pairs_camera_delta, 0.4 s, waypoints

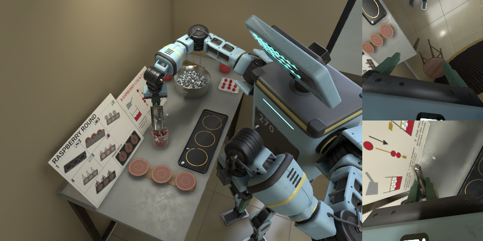R -126 -89 1370, -4 51 86, 99 -9 9, 15. L 146 203 796, -1 68 74, 43 67 -61, 110. Base. Camera 1970, 1 -68 -74

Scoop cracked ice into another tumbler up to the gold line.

R: position x=+2 y=+1 z=-10 rotation rx=+4.9 ry=-0.3 rz=+0.4 grip=-15 | L: position x=+0 y=+0 z=+0
